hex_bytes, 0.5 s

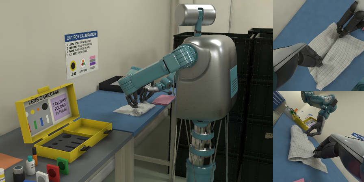R 44 610 2015, -53 80 -28, -66 -60 -45, 0, tips 15 43 125, 23 50 126, 4 46 125. L 1 603 1887, 37 91 -17, 76 -41 -50, 0, tips 13 -46 124, 22 -50 126, 4 -45 124. Base. Camera 1462, 0 26 97, 100 -1 0

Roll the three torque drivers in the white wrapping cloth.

8087ED81D800800800FFF8008008008008008008008008007FC7F4817800800800FFF800800800800800800800800800800800800
